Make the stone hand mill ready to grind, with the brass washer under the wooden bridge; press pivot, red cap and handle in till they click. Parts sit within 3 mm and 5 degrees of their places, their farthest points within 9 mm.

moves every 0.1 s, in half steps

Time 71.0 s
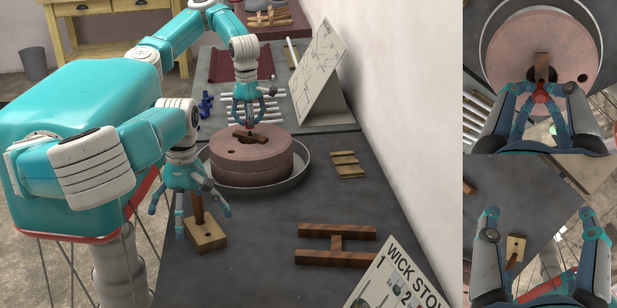C528 R468647469500600500401500516126t500421620i578500620m500579620r422500620e448580401 L501655589500600500512500401019t500517622i516500622m500484622r483500622e474591656

hold
hold
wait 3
L499504498
L499510496
L497514497e505498496
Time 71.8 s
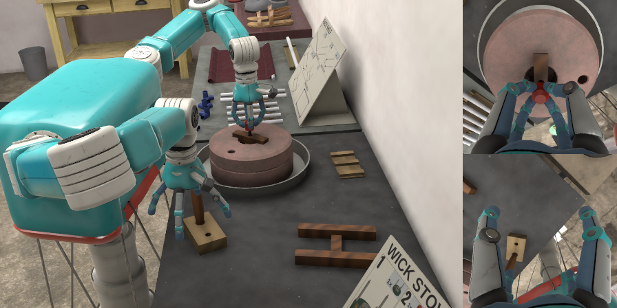C528 R468647469500600500401500516126t500421620i578500620m500579620r422500620e448580401 L501656589500600500512500401019t500517622i516500622m500484622r483500622e475591656

L497514499
L500510500
L498510501
L499510503
L498508501
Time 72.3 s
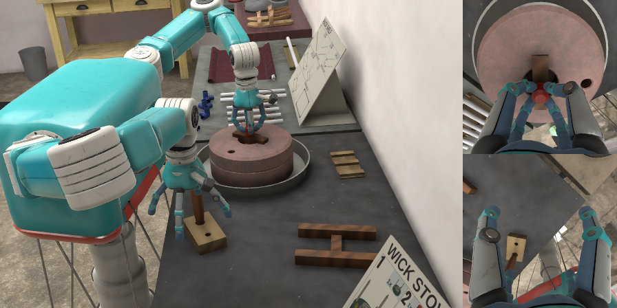C528 R468647469500600500401500516126t500421620i578500620m500579620r422500620e448580401 L501660589500600500512500401019t500517622i516500622m500484622r483500622e476592655

L498508501
L498512501t500478486i469500478m501531478r530500479
L498516501501500502500t500476483i466500473m501534474r533500475
L498518501t500473481i463500470m501536471r535500472
L498518501t500474482i463500469m500537470
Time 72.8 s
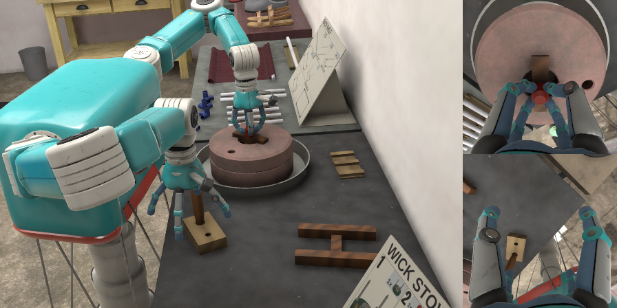C528 R468647469500600500401500516126t500421620i578500620m500579620r422500620e448580401 L501661588500600500512500401018t500516621i515500622m500484622r483500621e476592655

Lr535500472
L499512503
L499506503
hold
L498506501
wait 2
L498504501t500486493i478500488m500521488r521500489
Lt500501500i499500500m500501500r501500500
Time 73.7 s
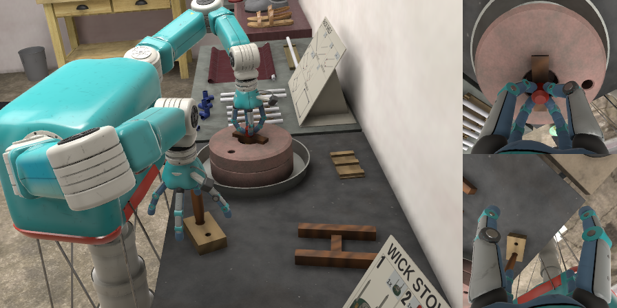C528 R468647469500600500401500516126t500421620i578500620m500579620r422500620e448580401 L501661588500600500512500401019t500516622i515500622m500484622r483500621e476592655

L498502501t500501500i501500500m500499500r499500500
L498500501t500502500i502500500m500498500r498500500
Lt500503500i503500500m500497500r497500500
L498494501t500508500i510500500m500491500r492500500
L500480500t500518501i520500500m500482501r482500501
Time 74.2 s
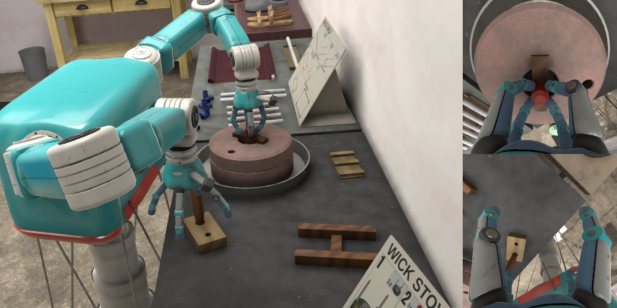C528 R468647469500600500401500516126t500421620i578500620m500579620r422500620e448580401 L501661589499600500512500401029t500522622i521500623m500479622r478500622e476592655

L499466498i517500500r484500501
L494452489
L487442475
L474448448m500497500
L461462422
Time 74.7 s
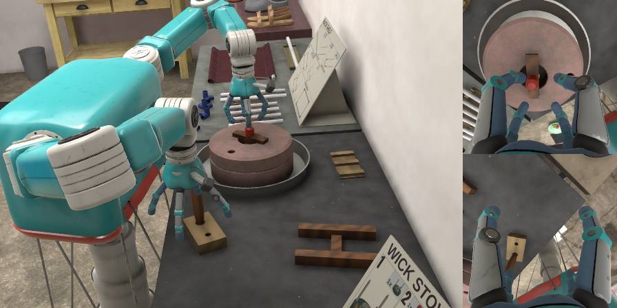C528 R468647469500600500401500516126t500421620i578500620m500579620r422500620e448580401 L498649583500600500512500401060t500537623i537500623m500463623r463500623e479588652

L454476406498500501500e568484431
L452486402e571482415
L452492402e571486403
L450494401e567488391
L450496401e556488382
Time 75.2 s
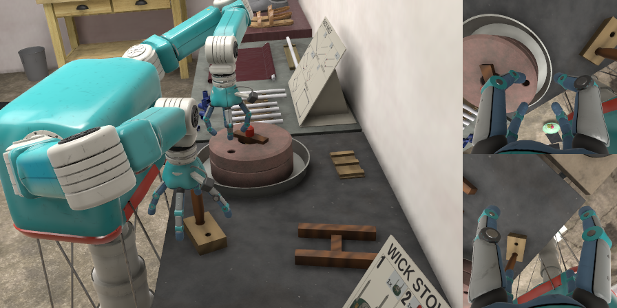C528 R468647469500600500401500516126t500421620i578500620m500579620r422500620e448580401 L486646557500600500512500401061t500537623i537500623m500462623r463500623e498584628

L452496400e544488380
L452498400e534492375
L450498401e521490375
L451502403e510492379
L454506406e501498384
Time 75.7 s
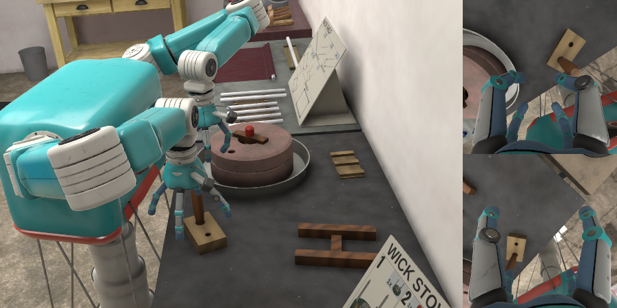C528 R468647469500600500401500516126t500421620i578500620m500579620r422500620e448580401 L473646530500600500512500401062t500537623i537500623m500462623r463500623e505581594

L461512420e495502403
L468518437e494508426
L478520461498500501500e495508453
L490516482e499510477
L496508495
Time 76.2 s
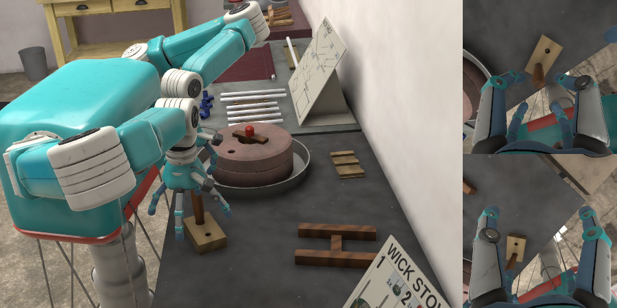C528 R468647469500600500401500516126t500421620i578500620m500579620r422500620e448580401 L466651515500600500512500401062t500537623i537500623m500462623r463500623e504583575

L498502501
hold
hold
hold
hold
hold
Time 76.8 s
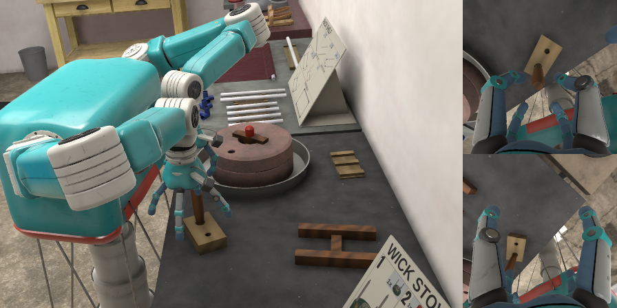C528 R468647469500600500401500516126t500421620i578500620m500579620r422500620e448580401 L466651515500600500512500401062t500537623i537500623m500462623r463500623e504583575

L501508504t500495500i496500500m500505500r505500500
L502522506
L501538504t500495500i496500500m500505500
L501550502t500495500i496500500m500505500r505500500
L498550501t500495500i496500500m500505500r504500500
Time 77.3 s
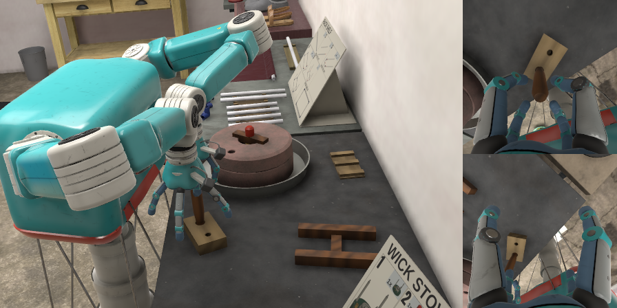C528 R468647469500600500401500516126t500421620i578500620m500579620r422500620e448580401 L466661516500600500512500401048t500530623i533500623m500469623r469500623e506588575

L498542501t500495500i496500500m500505500r504500500
L498530501t500495500i496500500m500505500r504500500
L498520501t500495500i496500500m500505500r504500500
Lt500495500i496500500m500505500r504500500
L500500500t500495500i496500500m500505500r504500500
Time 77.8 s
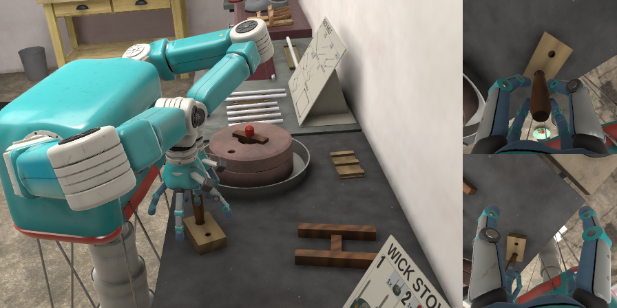C528 R468647469500600500401500516126t500421620i578500620m500579620r422500620e448580401 L466667516500600500512500401034t500523623i527500623m500476623r474500623e506593573

Lt500495500i496500500m500505500r504500500
Lt500495500i496500500m500505500r504500500
Lt500495500i496500500m500505500r504500500
Lt500495500i496500500m500506500r504500500
Lt500500499i496500500m500501499r505500500
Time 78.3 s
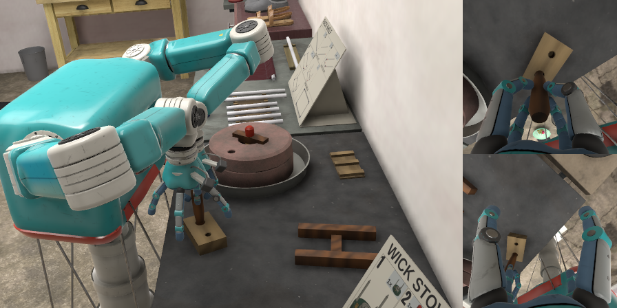C528 R468647469500600500401500516126t500421620i578500620m500579620r422500620e448580401 L466667516500600500512500401023t500517624i521500623m500480624r480500623e506593573

Lt500501499i496500500r505500500
L498496501i496500500m500500499r505500500
L498488501i496500500r499500500
L498474501t500494498i492500497m500509497r509500496
L498456501t500483491i476500486m500525486r525500485
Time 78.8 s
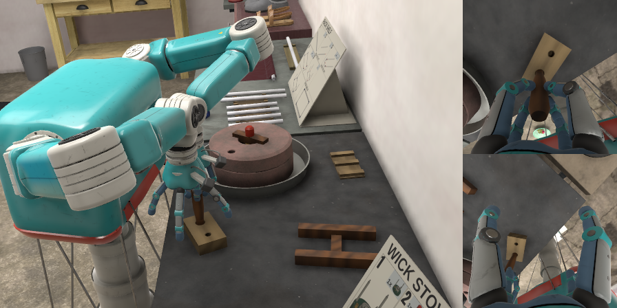C528 R468647469500600500401500516126t500421620i578500620m500579620r422500620e448580401 L466664516500600500512500401022t500517623i518500623m500481623r482500623e506591574

L500442506t500479488i471500480m500531480r531500479
L509434527t500478486i468500477m500533477r533500476
L519434551t500476484i466500474m500535474r535500473
L527444573t500474481i464500470m500537470r537500469
L531452587e494472608
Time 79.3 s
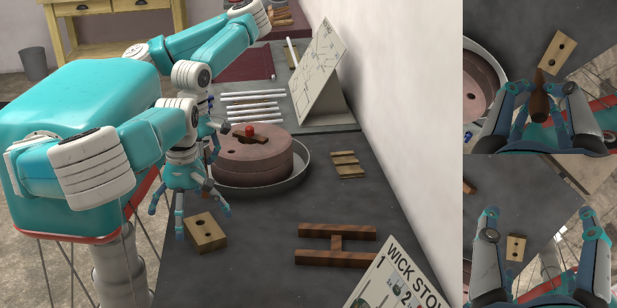C528 R468647469500600500401500516126t500421620i578500620m500579620r422500620e448580401 L471648528500600499512499401020t500516622i517500622m500482622r484500622e506583588

L533458592
L534462596i464500471
L535468598502500499500
L535472598
L534476596
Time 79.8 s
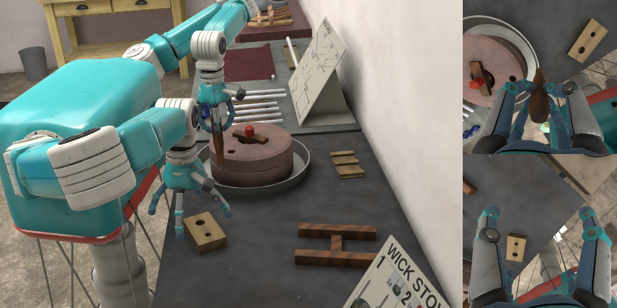C528 R468647469500600500401500516126t500421620i578500620m500579620r422500620e448580401 L481640554500600500512500401020t500515622i517500622m500482622r484500622e499580622

L534480594
L530488585
L525498568
L515508539e468504538
L506512519
